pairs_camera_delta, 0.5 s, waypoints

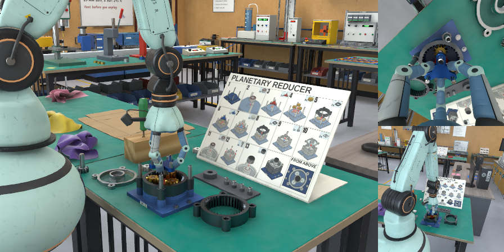R -61 94 983, -1 96 26, 40 -24 88, 29, tips 0 -23 146, 19 11 145, -20 11 146. Base. Camera 452, 0 -96 -27

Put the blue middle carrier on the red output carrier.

position x=+0 y=+13 z=+5 grip=-15 thumb thumb_x=+0 thumb_y=+19 thumb_z=-9 index index_x=-25 index_y=-15 index_z=-15 middle middle_x=+25 middle_y=-15 middle_z=-15
